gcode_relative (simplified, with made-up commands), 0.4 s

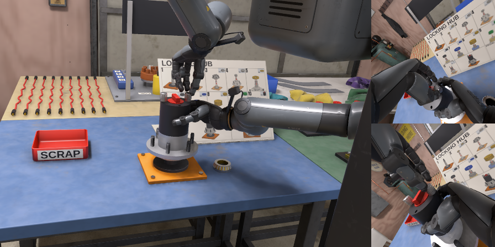R 478 18 164, 41 87 -26, 91 -43 0, 77, tips 17 1 124, 28 94 125, 6 95 124, -17 94 121. L 473 -15 243, 0 0 -100, -100 3 0, 21, tips 16 -28 122, 25 -66 124, 6 -66 124, -13 -41 60. Base. Camera -293 539 505, 76 -55 -36, -56 -83 8

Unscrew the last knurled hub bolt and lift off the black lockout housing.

T1 G91 G1 X0.0 Y0.0 Z0.0 A0.0 B0.0 C0.0 S62.2
T1 M100 (ring) 0.0 1.0 -0.8
T2 G91 G1 X0.0 Y-0.4 Z0.6 A-0.1 B0.2 C-47.7 S24.1
T2 M100 (ring) 0.3 -0.1 3.8
